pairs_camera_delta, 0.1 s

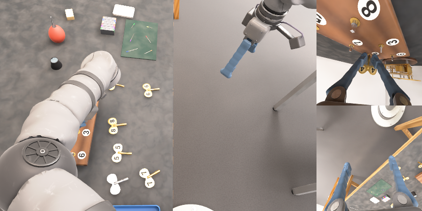R 240 -136 693, -13 47 87, -66 62 -42, 124. L -297 90 669, -62 71 34, 65 70 -29, 15. Camera 702, 13 -47 -87

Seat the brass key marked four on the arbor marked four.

R: position x=+0 y=+0 z=+0 | L: position x=+0 y=+0 z=+0 rotation rx=+0.3 ry=+0.1 rz=+0.0 grip=+5
